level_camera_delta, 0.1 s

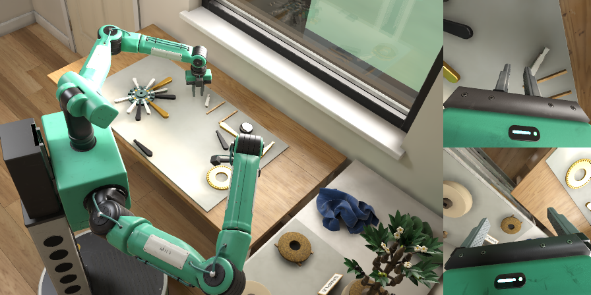R 139 1207 878, 1 100 1, -17 -1 99, 110. L -17 1467 1601, 0 100 0, 99 0 15, 25. Base. Camera 2317, 5 75 66, 100 -6 0

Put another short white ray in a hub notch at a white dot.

R500500500500500500500 L536512502501523499500 B500500500
